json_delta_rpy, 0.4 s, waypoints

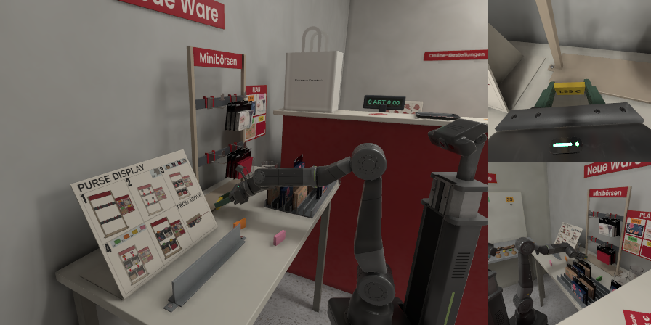R 613 -255 37, 85 -18 -50, -20 -98 0, 56. Base. Camera 534 813 524, -2 -96 -29, -100 2 1

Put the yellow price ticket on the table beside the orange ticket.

{"arm": {"position": {"x": -35.0, "y": 39.8, "z": -5.8}, "rotation": {"roll": 0.0, "pitch": 0.4, "yaw": 6.4}, "grip": 0.41}}
